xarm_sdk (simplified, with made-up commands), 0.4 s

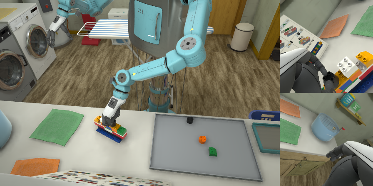R 476 -308 282, 0 0 -100, 100 0 0, 96, tips 15 -12 123, 21 106 124, 4 106 125. L 551 213 96, 1 -1 -100, -98 -22 -1, 8, tips 18 -30 107, 18 -61 109, 7 -45 63. Base. Camera 823 729 794, -48 -56 -68, -73 68 -5
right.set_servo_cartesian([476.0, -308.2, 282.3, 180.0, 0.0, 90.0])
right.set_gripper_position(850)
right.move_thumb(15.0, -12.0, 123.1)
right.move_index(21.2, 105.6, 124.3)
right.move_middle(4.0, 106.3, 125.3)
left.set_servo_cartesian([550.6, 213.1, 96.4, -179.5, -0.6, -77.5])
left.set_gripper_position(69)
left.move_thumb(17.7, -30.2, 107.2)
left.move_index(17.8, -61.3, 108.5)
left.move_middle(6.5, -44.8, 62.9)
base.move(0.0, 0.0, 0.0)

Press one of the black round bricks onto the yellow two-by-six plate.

right.set_servo_cartesian([476.0, -308.2, 282.2, 180.0, 0.0, 90.0])
left.set_servo_cartesian([548.9, 214.4, 86.7, -179.9, -0.5, -77.6])
left.set_gripper_position(0)
left.move_thumb(17.7, -37.3, 104.0)
left.move_index(19.8, -52.5, 104.4)
left.move_middle(6.5, -44.6, 63.0)
base.move(-0.1, 0.1, 0.0)
